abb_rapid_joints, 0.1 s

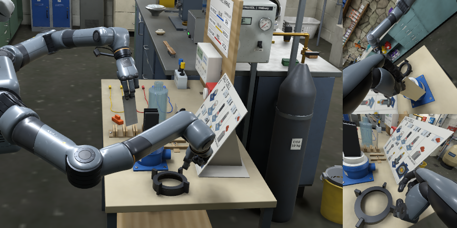R joints 45 63 -31 83 101 -69 -10, 640 -275 962, -21 30 -93, 82 57 0, 7, tips 17 30 107, 25 62 109, 6 44 75, -13 40 67. L joints 74 66 -49 115 110 -65 -30, 521 41 1102, 16 -5 -99, 4 100 -4, 0, tips 17 -40 123, 24 -54 124, 6 -51 125, -14 -42 56. Torso joints 629. Camera 24 -1535 1744, 36 84 -39, 93 -37 6
T_ROB_R: MoveAbsJ [45.3,62.7,-31.4,82.7,100.8,-69.0,-9.7], vmax, fine, tool0;
T_ROB_R: g_MoveTo 7.0;
T_ROB_R: Set_thumb [16.8,29.5,107.3];
T_ROB_R: Set_index [25.4,62.5,108.6];
T_ROB_R: Set_middle [5.6,43.6,74.7];
T_ROB_R: Set_ring [-13.1,40.2,66.5];
T_ROB_L: MoveAbsJ [74.1,65.6,-49.2,115.2,110.1,-65.5,-29.5], vmax, fine, tool0;
T_ROB_L: g_MoveTo 0.0;
T_ROB_L: Set_thumb [16.9,-39.9,123.0];
T_ROB_L: Set_index [24.1,-53.6,124.4];
T_ROB_L: Set_middle [5.6,-50.9,124.9];
T_ROB_L: Set_ring [-13.5,-42.4,56.4];
Set_torso [629.5];

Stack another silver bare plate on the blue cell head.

T_ROB_R: MoveAbsJ [45.4,62.6,-31.5,82.6,100.8,-69.0,-9.8], vmax, fine, tool0;
T_ROB_R: g_MoveTo 6.9;
T_ROB_R: Set_thumb [16.8,29.0,107.4];
T_ROB_R: Set_index [25.4,62.6,108.6];
T_ROB_R: Set_middle [5.6,43.6,74.9];
T_ROB_R: Set_ring [-13.3,40.2,65.7];
T_ROB_L: MoveAbsJ [74.8,60.4,-48.0,112.4,113.4,-68.6,-37.6], vmax, fine, tool0;
T_ROB_L: g_MoveTo 0.1;
T_ROB_L: Set_thumb [19.5,-58.8,116.0];
T_ROB_L: Set_index [23.1,-45.2,120.3];
T_ROB_L: Set_middle [5.6,-41.1,119.1];
T_ROB_L: Set_ring [-13.4,-42.4,56.3];
